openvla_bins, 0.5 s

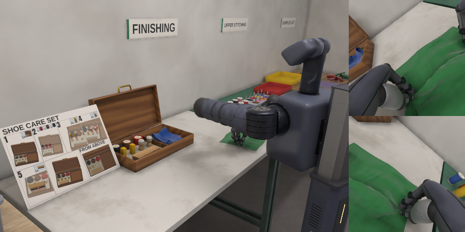R 439 87 1816, -7 96 26, -87 -19 45, 0, tips 16 40 125, 25 49 125, 7 50 125, -10 43 56, -22 42 50. L 345 138 1656, 3 92 39, 80 21 -56, 0, tips 16 -38 125, 24 -47 125, 6 -48 124, -10 -43 56, -22 -42 51. Base. Camera 680, 3 -94 -33

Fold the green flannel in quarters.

130 105 119 122 130 123 0 128 128 128 128 128 128 128 128 128 128 128 128 128 128 128 130 106 120 125 130 122 1 128 128 128 128 128 128 128 128 128 128 128 128 128 128 128 128 128 128
